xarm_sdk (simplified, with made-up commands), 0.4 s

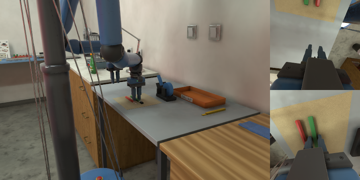R 311 20 18, 0 0 -100, 100 -1 0, 22. L 259 218 82, 0 0 -100, -100 1 0, 24. Base. Camera -231 -1085 426, 42 86 -28, 90 -44 -2
right.set_servo_cartesian([311.2, 19.6, 17.9, -179.9, 0.0, 89.5])
right.set_gripper_position(197)
left.set_servo_cartesian([259.1, 218.5, 82.3, -179.9, -0.1, -90.6])
left.set_gripper_position(213)
base.move(0.0, 0.0, 0.0)

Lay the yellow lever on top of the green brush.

right.set_servo_cartesian([320.7, 5.9, 53.1, -180.4, 0.2, 86.0])
base.move(0.1, 0.1, 0.0)
